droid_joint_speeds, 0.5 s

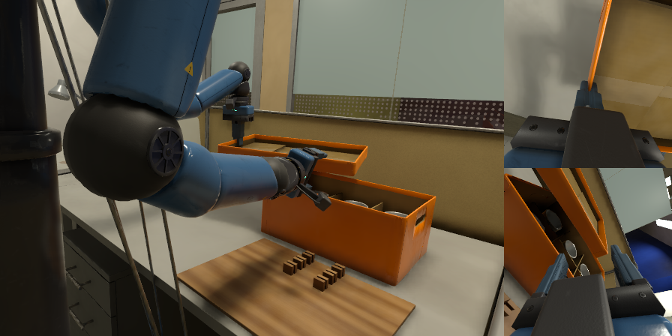R joints -15 -31 111 47 6 -118, 445 -136 228, 98 18 -10, 15 -29 94, 75. L joints 2 23 94 -1 -114 14, 567 237 240, 5 1 -100, 29 -96 1, 3. Torso joints 757. Base. Camera -203 -524 387, 73 65 -21, 68 -74 5

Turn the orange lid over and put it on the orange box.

[-0.33, -0.02, -0.09, 0.12, 0.65, -0.51, 0.20, -0.27, 0.15, -0.25, 0.01, 0.02, 0.04, 1.00, 0.003, 0.000, 0.000, 0.000]
